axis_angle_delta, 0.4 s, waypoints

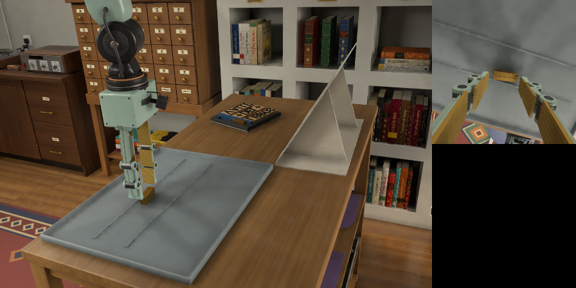R 265 -562 54, 0 0 -100, -99 -16 0, 64. Camera -442 -1116 533, 82 40 -41, 42 -91 -6

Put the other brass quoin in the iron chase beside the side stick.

position: 0.0 0.0 -1.0; rotation: -0.84 0.25 0.48 0.1; gripper: 4.5
